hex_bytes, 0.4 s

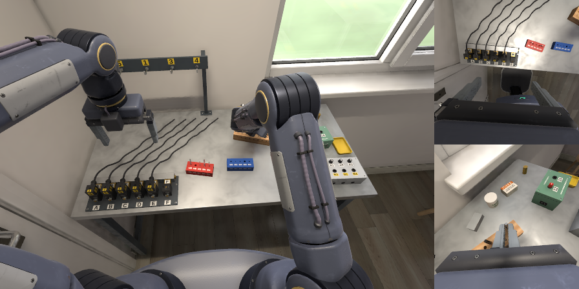R 191 659 598, 50 71 49, 70 0 -71, 7. L -214 415 339, 0 100 0, 100 0 8, 110. Camera 747, 0 79 61, 100 0 0

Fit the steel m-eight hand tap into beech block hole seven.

78E7FD86D800800800D6C800800800800800800000
